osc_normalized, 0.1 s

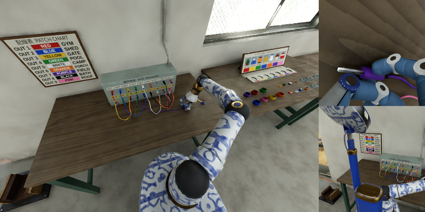R 528 -238 1, -5 36 -93, -13 92 36, 19, tips 0 28 100, 12 2 133, -12 3 133. Base. Camera 15 128 705, 63 -19 -75, -29 -96 0

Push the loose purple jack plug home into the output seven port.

[-0.054, 0.016, 0.038, 0.000, 0.000, 0.014, 0.94, 0.000, 0.000, 0.000, 0.000, 0.000, 0.000, 0.000, 0.000, 0.000, 0.000, 0.000, 0.000]
